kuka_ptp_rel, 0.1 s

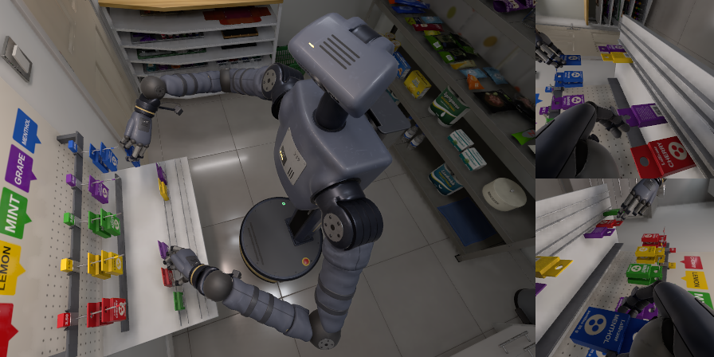R joints 28 52 -18 110 78 -61 -77, 573 -257 238, 71 -1 -71, 2 100 0, 47, tips 15 15 125, 24 77 125, 6 77 125, -10 42 57, -21 40 52. L joints 14 39 -28 118 49 -51 -66, 520 142 124, 71 2 -70, -2 100 0, 62, tips 15 -8 124, 24 -85 126, 6 -85 125, -10 -40 66, -21 -39 59. Torso joints 740. Base. Camera 346 311 948, -23 -42 -88, -94 31 9

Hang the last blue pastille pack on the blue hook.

R: PTP_REL {A1 0.09, A2 -0.02, A3 0.03, A4 -0.11, A5 0.19, A6 -0.10, A7 -0.12}
R: GRIP(32.6)
L: PTP_REL {A1 -0.02, A2 -0.06, A3 -0.07, A4 -0.13, A5 -0.05, A6 0.10, A7 -0.07}
L: GRIP(62.6)
